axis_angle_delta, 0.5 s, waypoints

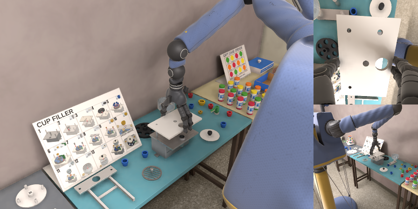R 639 -148 182, 1 -1 -100, -100 1 -1, 141, tips 0 -82 178, 15 81 179, -15 82 179. Base. Camera -128 696 961, 62 -59 -52, -69 -72 -1

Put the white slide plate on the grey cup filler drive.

position: 0.1 -0.2 -1.0; gripper: 12.6; thumb: 0.0 2.6 0.4; index: 0.0 -2.0 0.4; middle: 0.0 -2.1 0.4
base: 0.0 0.0 0.0
